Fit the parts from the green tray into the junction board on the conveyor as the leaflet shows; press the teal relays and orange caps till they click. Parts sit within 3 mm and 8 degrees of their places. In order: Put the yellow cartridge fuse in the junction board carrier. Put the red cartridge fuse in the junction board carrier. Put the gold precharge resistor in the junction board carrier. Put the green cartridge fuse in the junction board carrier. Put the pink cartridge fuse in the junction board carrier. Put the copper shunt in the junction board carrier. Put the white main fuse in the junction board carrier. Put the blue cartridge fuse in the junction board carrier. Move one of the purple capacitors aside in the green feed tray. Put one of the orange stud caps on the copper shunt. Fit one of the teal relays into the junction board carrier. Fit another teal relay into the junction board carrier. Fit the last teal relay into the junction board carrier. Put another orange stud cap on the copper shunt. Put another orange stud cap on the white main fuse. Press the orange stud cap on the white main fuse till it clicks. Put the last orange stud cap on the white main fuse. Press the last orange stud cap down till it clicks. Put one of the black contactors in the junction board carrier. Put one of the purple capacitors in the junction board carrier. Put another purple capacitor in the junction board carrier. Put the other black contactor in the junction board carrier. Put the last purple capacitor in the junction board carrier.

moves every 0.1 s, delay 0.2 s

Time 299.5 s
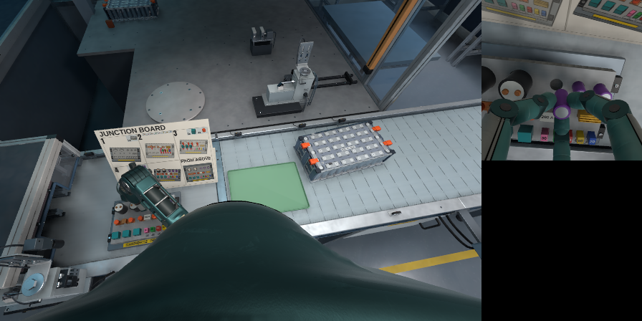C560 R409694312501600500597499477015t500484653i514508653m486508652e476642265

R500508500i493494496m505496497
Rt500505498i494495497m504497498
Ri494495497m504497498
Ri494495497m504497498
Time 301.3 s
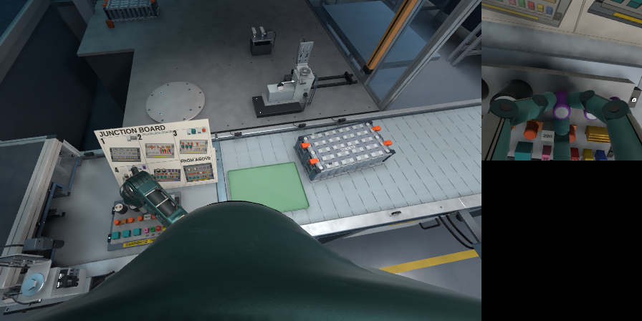C560 R409701312500600500597500477016t500484653i514508653m486508652e475642265

Ri494494496m505496497
Ri494494496m505496497
Ri494494496m505496497
Rt500505498i495495497m504497498
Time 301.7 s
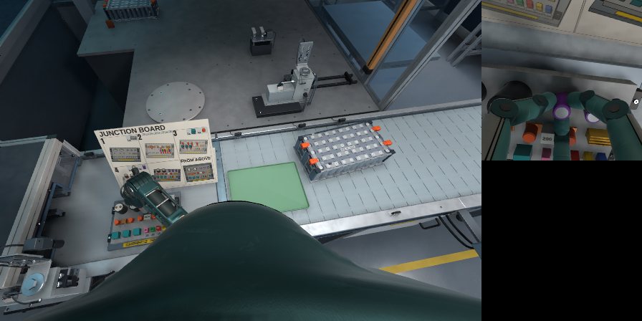C560 R408701312500600500597500477016t500484652i514508653m486508652e475642265

R500500500500499500500t500502499i498498499m501499499
Rt500499500i501500500m499500500
Rt500499500i501501500m499501500
Rt500498500i502501500m498501500
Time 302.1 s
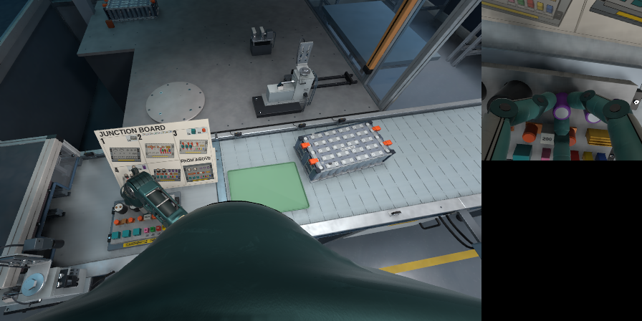C560 R408701312500600500597500478018t500483653i515508653m485509652e475642265

Rt500497500i502501500m498501500
R500498500t500496500i503502500m497502500
R500495500i504502500
R500491500t500498500
R501488500
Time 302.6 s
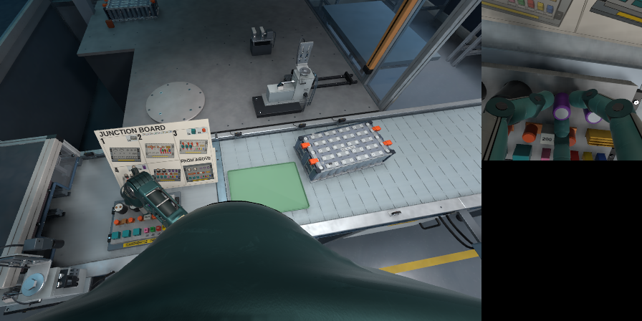C560 R408701312500600500597500478024t500479653i517510653m482510652e475642265

R500486500
R500486500500501500500
R500486500
R501491500500500500500
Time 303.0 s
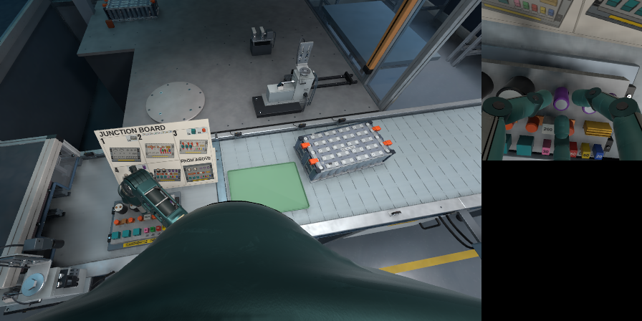C560 R408695312500600500597500477028t500478653i520511653m481511652e475642265

R500497500
hold
hold
R500493499t500497500i502501500m497501501
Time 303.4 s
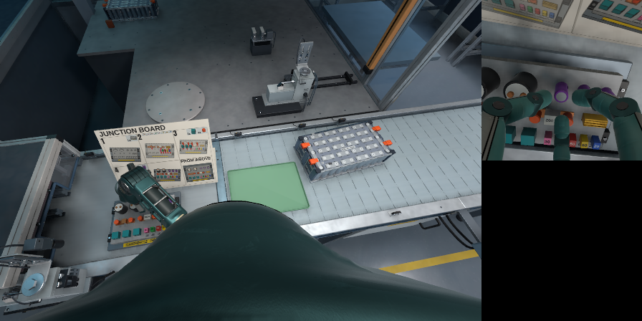C560 R408692312500600500597500477028t500478653i520511653m481511652e475642265

R499485497501500500500t500492500i507504500m493504501
R498481491503501501500t500487500i511507500m488507501
R497480484506502502500t500484500i514508500m485509500
R496480479509502502500t500482500i516509500m484509500
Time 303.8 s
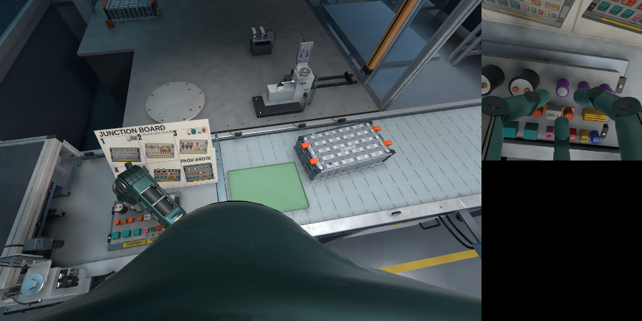C560 R408687310499600502597501477042t500470653i525515653m475514653e476642263

R496482477512502503500t500482500i516509500m484509500
R496484479514501503500t500482500i517510500m484509500
R497486483515499504500t500482499i516510499m484509499
R498488487514499504500t500482499i516509499m484509499
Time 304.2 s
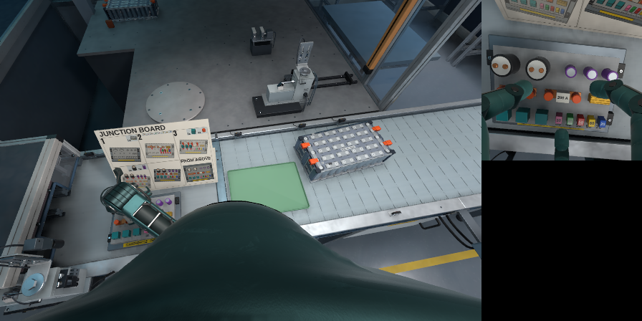C560 R406679302495598519596510475086t500448653i544525653m456525653e480645255

R499491491511499503500t500482500i516509499m483510499
R499495496506499501500t500484501i516509500m483510500
R500499499t500486501i514508500m486508500
Rt500492500i509505500
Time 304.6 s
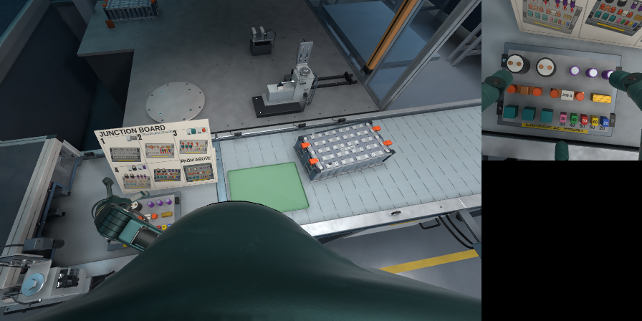C560 R405675298491593535596518479133t500425653i564537653m435537653e485647250

Rt500495499
R500500500
hold
R500500499
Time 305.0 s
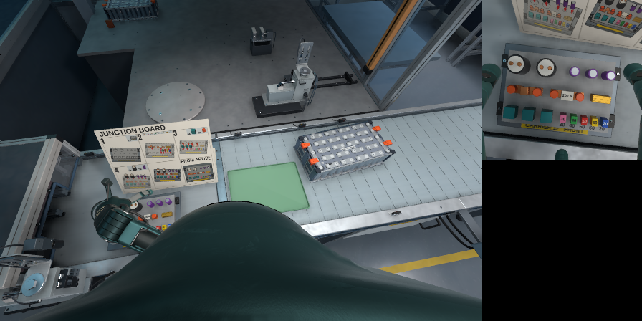C560 R405675298491593535596517479148t500416652i573542653m427542653e485647250

hold
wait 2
R501500500
hold
hold
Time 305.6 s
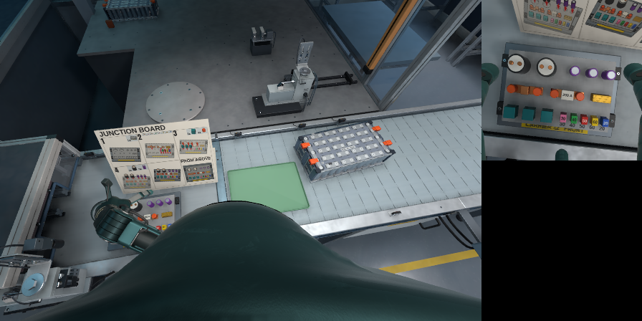C560 R405675298491593535596517479148t500415652i573542653m427542653e485647250

hold
hold
hold
hold
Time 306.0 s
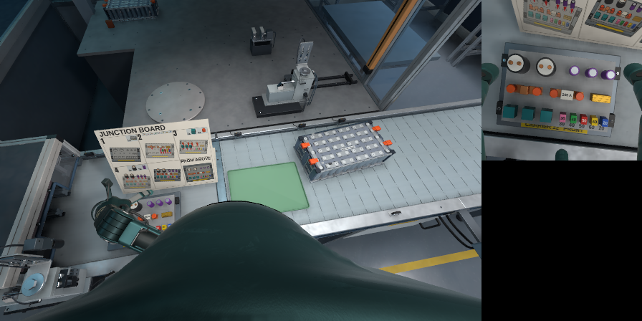C560 R406675298491593535596517479148t500415652i573542653m427542653e485647250

hold
hold
hold
hold
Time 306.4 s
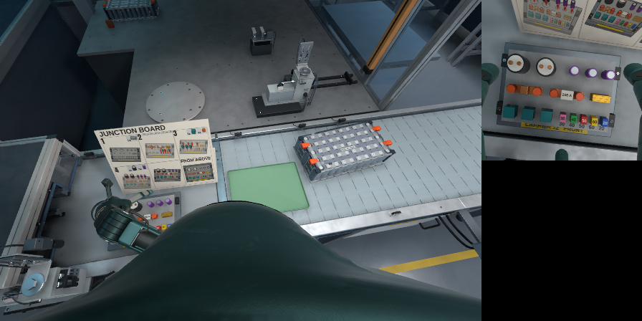C560 R406675298491593535596517479148t500415652i573542653m427542653e485647250

done
